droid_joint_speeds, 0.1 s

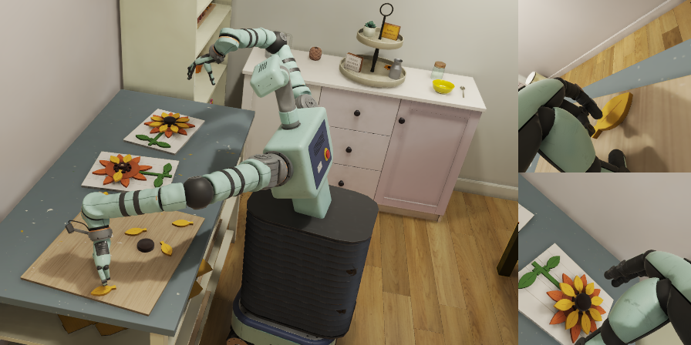R joints 146 68 -82 107 -118 108 -144, 516 -111 299, 0 0 -100, 100 0 0, 81, tips 13 -10 103, 18 89 104, 3 90 105. L joints 102 98 -106 63 -134 112 -98, 434 708 29, -1 0 -100, 70 -72 -1, 25, tips 13 -13 90, 14 -65 91, 5 -37 62. Torso joints 101. Base. Camera -250 1630 1173, 23 -80 -56, -94 -34 10

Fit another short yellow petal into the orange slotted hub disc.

[0.00, 0.00, 0.00, 0.00, 0.00, 0.00, 0.00, 0.00, 0.000, 0.000, 0.000, 0.000, 0.000, 0.000, 0.000, 0.000, 0.000, -0.21, -0.07, 0.01, -0.44, 0.23, -0.16, -0.10, 0.69, 0.000, 0.000, 0.000, 0.000, 0.000, 0.000, 0.000, 0.000, 0.000, 0.000, 0.000, 0.000, 0.00]
